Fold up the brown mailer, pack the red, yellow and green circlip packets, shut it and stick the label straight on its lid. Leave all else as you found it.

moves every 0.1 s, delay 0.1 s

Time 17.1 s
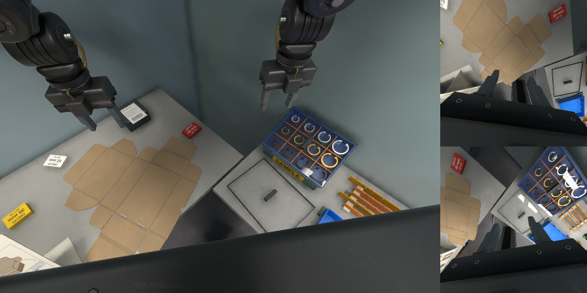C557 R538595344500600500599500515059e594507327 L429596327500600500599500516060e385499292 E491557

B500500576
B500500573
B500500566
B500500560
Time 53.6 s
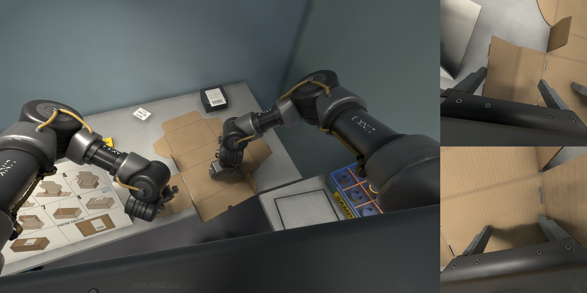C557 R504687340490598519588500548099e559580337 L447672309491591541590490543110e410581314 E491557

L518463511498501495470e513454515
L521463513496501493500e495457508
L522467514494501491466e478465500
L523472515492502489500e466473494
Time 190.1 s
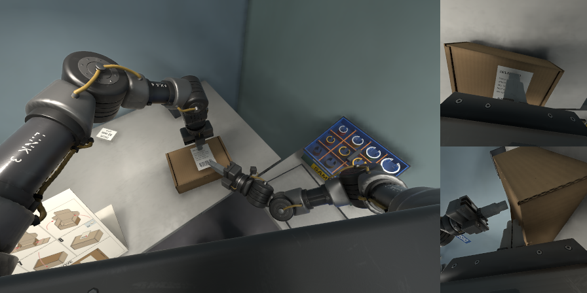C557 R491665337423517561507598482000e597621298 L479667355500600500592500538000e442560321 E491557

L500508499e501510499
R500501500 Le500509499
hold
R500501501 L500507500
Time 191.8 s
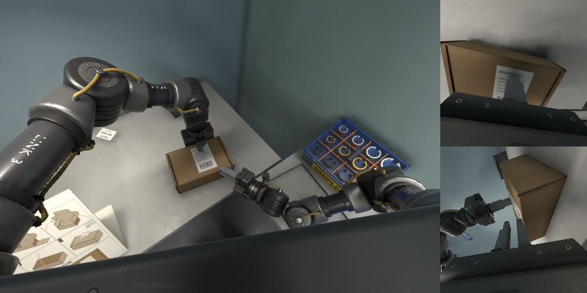C557 R503662328423518561508598482018e607618294 L480667353500600500592500538000e441563321 E491557

R517470485500500500540 L509502477
R514466488500500500540e521484499 L504509488
R510466492500500501540e517485501 L501511496
R506471496500500501531 L501508500
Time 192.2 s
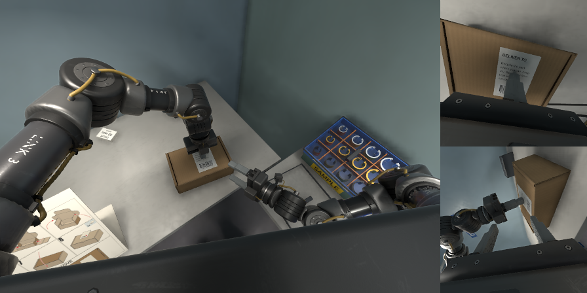C557 R510649323423518561508598481076e617613293 L483668346500600500592500538000e439563322 E491557

R503482499 L501500499
R501493500 L503494495
R500499501 L507492484
L510494475
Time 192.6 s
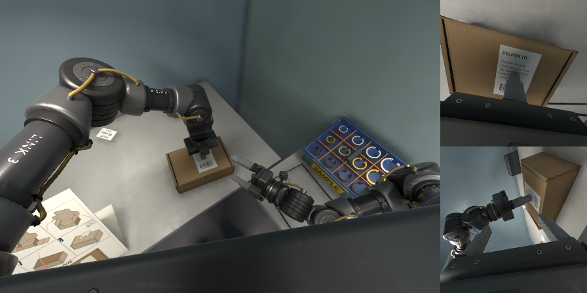C557 R511643322423517561507598481099e621609292 L484667345500600500592500538000e439563321 E491557

L509503477
L505510488
L501512496
L500508500
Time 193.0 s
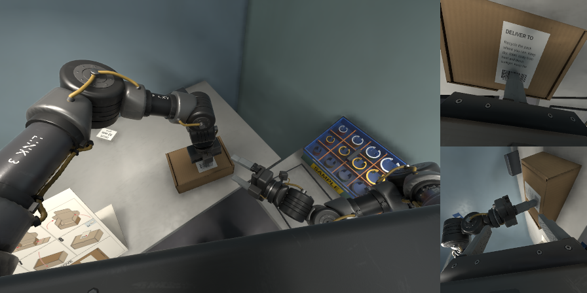C557 R511643322423517561507598482099e621609293 L487669338500600500592500538000e439564321 E491557

L499495501
L499481503499500500540
L497463508e493470504
L495453510500500500540e491462504
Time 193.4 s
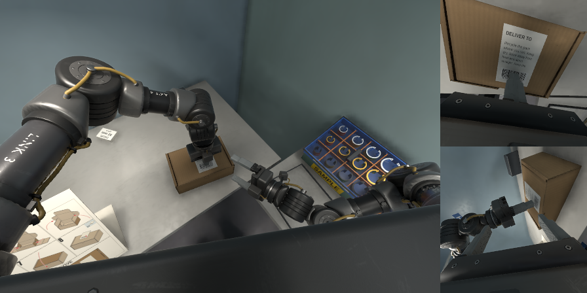C557 R511643322423517561507598481099e621609292 L487664338500600500592500538000e438562321 E491557

L494449513500500500540
L494450514500500500540
L494454515500500500540
L495460512500500500540
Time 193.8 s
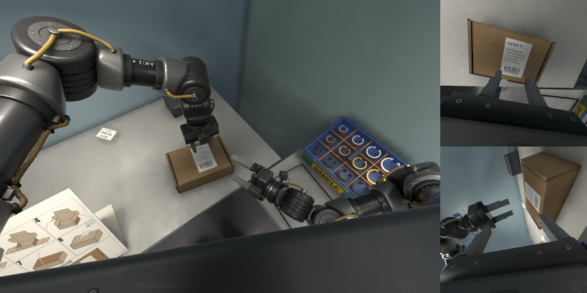C557 R511643322423517561507598481099e621609293 L484643344500600501592500538056e435547323 E491557

L497472507499500500536
L499484503
L499494501
hold
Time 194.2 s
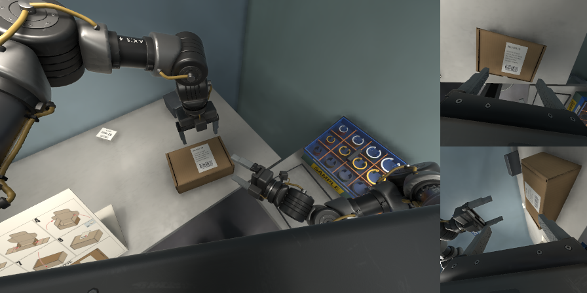C557 R511643322423517561507598481099e621609292 L483633346500600500592500538100e433539322 E491557

L500500500
hold
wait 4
R501500499
hold
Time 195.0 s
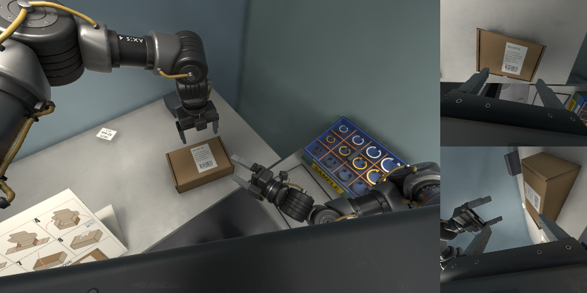C557 R511643322423517561507598481099e621609292 L483633346500600500592500538100e433538322 E491557

hold
hold
hold
hold
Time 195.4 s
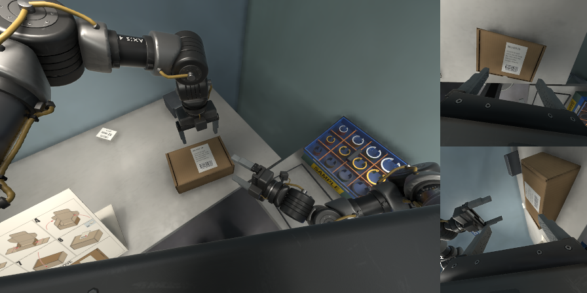C557 R511643322423517561507598481099e621609292 L483633346500600500592500538100e433538322 E491557

hold
hold
hold
hold
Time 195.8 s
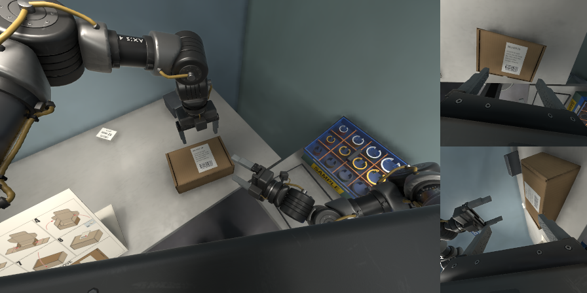C557 R511643322423517561507598481099e621609292 L483633346500600500592500538100e433538322 E491557

hold
hold
hold
hold
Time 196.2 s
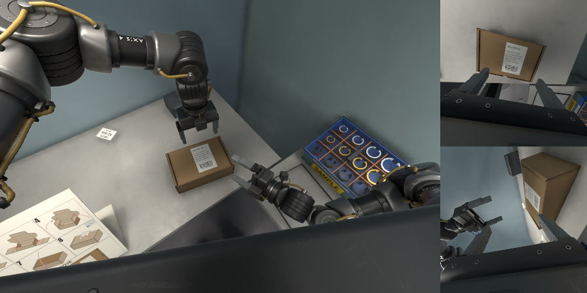C557 R511643322423517561507598481099e621609292 L483633346500600500592500538100e433538322 E491557

done
